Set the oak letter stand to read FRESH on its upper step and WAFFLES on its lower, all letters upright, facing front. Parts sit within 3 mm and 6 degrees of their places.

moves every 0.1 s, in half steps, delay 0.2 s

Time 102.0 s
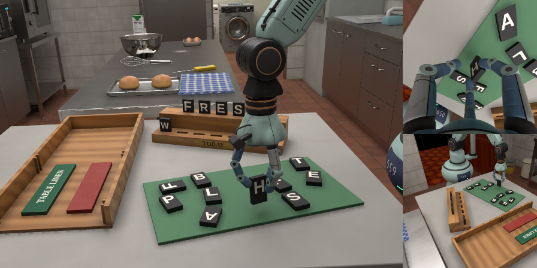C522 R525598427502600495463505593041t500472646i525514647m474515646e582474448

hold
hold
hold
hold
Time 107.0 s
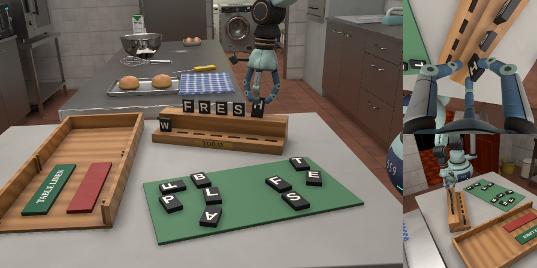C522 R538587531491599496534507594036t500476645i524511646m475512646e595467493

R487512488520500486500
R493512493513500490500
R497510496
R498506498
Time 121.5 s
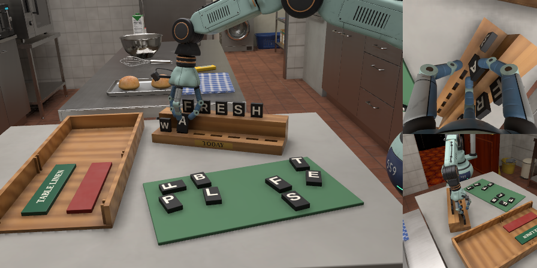C522 R480598535488599490531514594036t500476645i524512646m476512646e562512503

R486512482525500481500
R488512486520502484500
R493512493513500492500
R497510496506500497500
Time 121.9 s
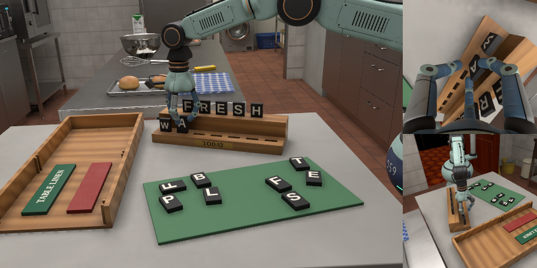C522 R479600532499600503532497595036t500476645i524512646m476512646e558518498

R498506498502500498500
hold
hold
hold
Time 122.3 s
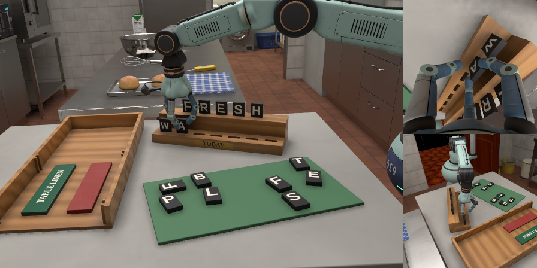C522 R478602531503600509532490594036t500476645i524512646m476512646e556524495

hold
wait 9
R500498498i495500499m504500499
R502496498t500497501i499502499m501502499
R502492498t500494501i502503500m498504500
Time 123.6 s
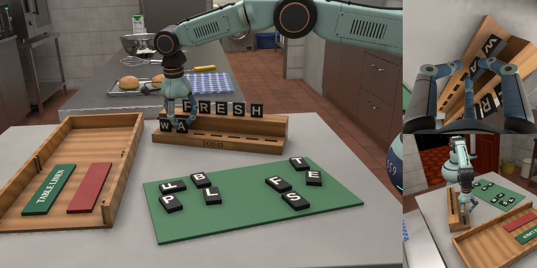C522 R478602531503599509532490594036t500476645i524512646m476512646e556524495

R502492500t500493501i503503500m497504500
Ri503503501m497503501
Rt500498501
R500500500i500501500m499500500
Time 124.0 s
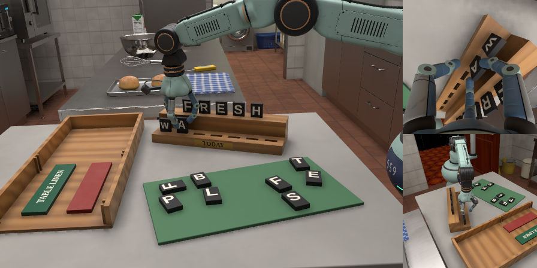C522 R478600531503599509532490594045t500469646i527515646m474515646e556522495

hold
hold
R500494500
R500488500
R500480500
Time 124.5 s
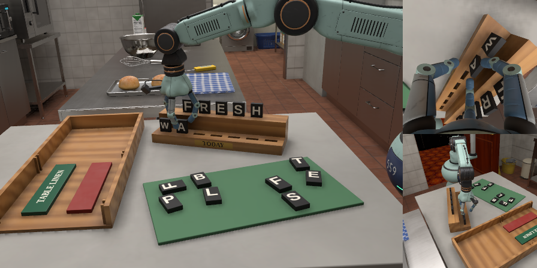C522 R478600531503599509532490594048t500468647i527516647m473516647e556522495

R501474494500502500500
R498466469498508504500
R496466439495516507500
R494482406492526513500
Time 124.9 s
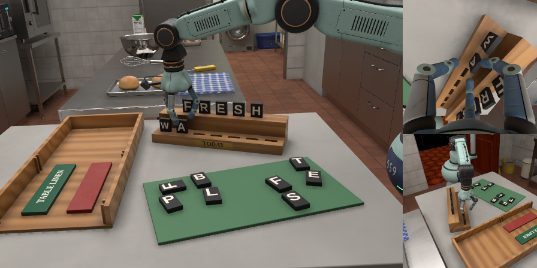C522 R478596530503600509534490594048t500468647i527516646m472516646e557517494

R493500382490534517500
R492512372488540519500
R492518372486544518500
R492520372481546520500
